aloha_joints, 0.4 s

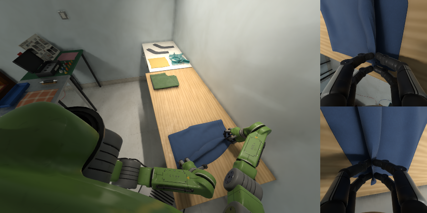R joints 14 14 28 55 160 105 83, 611 -269 846, 23 19 -96, 60 74 29, 0, tips 18 -9 144, 18 5 142, -18 7 143, -18 -9 144. L joints -69 -38 72 60 21 -127 155, 279 -42 855, 31 27 -91, -65 -64 -41, 0, tips 18 10 145, 18 -6 143, -18 -7 144, -18 7 144. Torso joints 764. Base. Camera 100 33 1604, 56 28 -78, 45 -89 0
[-1.201, -0.665, 1.265, 1.040, 0.372, -2.209, 2.704, 0.00, 0.018, 0.010, 0.145, 0.018, -0.006, 0.143, -0.018, -0.007, 0.144, -0.018, 0.007, 0.144, 0.244, 0.245, 0.486, 0.966, 2.800, 1.834, 1.446, 0.00, 0.018, -0.009, 0.144, 0.018, 0.005, 0.142, -0.018, 0.007, 0.143, -0.018, -0.009, 0.144, 0.764, 0.000, 0.000, 0.000]

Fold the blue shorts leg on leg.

[-1.280, -0.604, 1.212, 0.968, 0.310, -2.185, 2.786, 0.00, 0.018, -0.012, 0.133, 0.018, 0.021, 0.126, -0.018, 0.022, 0.126, -0.018, -0.021, 0.127, 0.284, 0.198, 0.475, 1.002, 2.875, 1.779, 1.381, 0.00, 0.018, 0.010, 0.134, 0.018, -0.020, 0.127, -0.018, -0.021, 0.127, -0.018, 0.021, 0.126, 0.764, 0.000, 0.000, 0.000]
